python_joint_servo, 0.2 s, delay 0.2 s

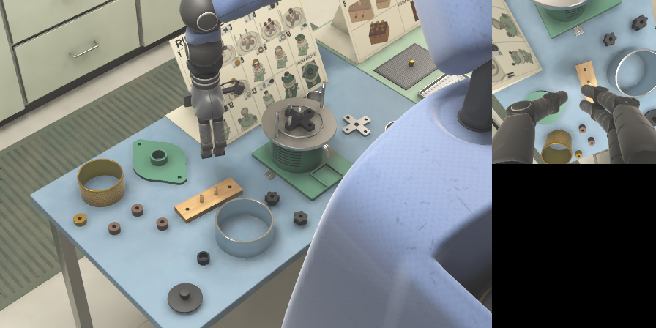R joints 94 25 -115 96 -67 3 0, 764 -95 137, -3 0 -100, -94 35 3, 22, tips 0 -23 176, 15 22 178, -15 21 178. Torso joints 825. Base. Camera -312 582 1360, 57 -41 -71, -58 -82 1
arm.servo_j([1.641, 0.437, -2.015, 1.672, -1.163, 0.044, 0.009])
arm.gripper.move(0.022)
arm.move_thumb(0.000, -0.023, 0.176)
arm.move_index(0.015, 0.022, 0.178)
arm.move_middle(-0.015, 0.021, 0.178)
torso.move(0.825)
base.move(0.000, 0.000, 0.000)

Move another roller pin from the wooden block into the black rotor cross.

arm.servo_j([1.599, 0.353, -2.069, 1.716, -1.087, -0.044, -0.230])
arm.move_middle(-0.015, 0.022, 0.178)
torso.move(0.826)
